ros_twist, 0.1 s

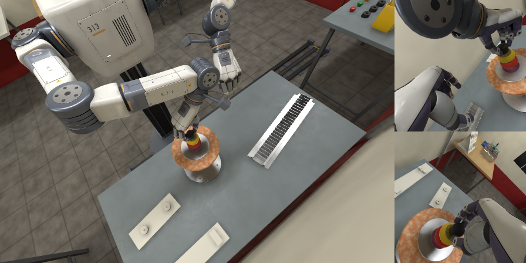R 501 17 1083, 0 -1 -100, 8 -100 1, 21, tips 15 30 124, 24 67 125, 6 65 125, -10 43 56, -22 42 51. L 467 198 1126, 12 -6 -99, -91 40 -14, 39, tips 15 -10 124, 15 -83 125, 7 -44 74, -10 -41 66, -21 -39 60. Base. Camera 797 -67 1634, -45 17 -87, 58 80 -15

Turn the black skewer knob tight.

right_twist: {linear: {x: 0.000, y: 0.000, z: 0.000}, angular: {x: -0.01, y: -0.01, z: 0.60}}
right_gripper: {position: 0.008}
right_thumb: {thumb_x: -0.009, thumb_y: -0.080, thumb_z: 0.020}
right_index: {index_x: 0.005, index_y: 0.036, index_z: 0.006}
right_middle: {middle_x: 0.000, middle_y: 0.040, middle_z: 0.010}
right_ring: {ring_x: 0.000, ring_y: 0.000, ring_z: 0.000}
right_little: {little_x: 0.000, little_y: 0.000, little_z: 0.000}
left_twist: {linear: {x: 0.000, y: 0.000, z: 0.000}, angular: {x: 0.00, y: 0.00, z: 0.00}}
left_gripper: {position: 0.038}
left_thumb: {thumb_x: 0.000, thumb_y: 0.000, thumb_z: 0.000}
left_index: {index_x: 0.000, index_y: 0.000, index_z: 0.000}
left_middle: {middle_x: 0.000, middle_y: 0.000, middle_z: 0.000}
left_ring: {ring_x: 0.000, ring_y: 0.000, ring_z: 0.000}
left_little: {little_x: 0.000, little_y: 0.000, little_z: 0.000}
cmd_vel: {linear: {x: 0.000, y: 0.000}, angular: {z: 0.00}}
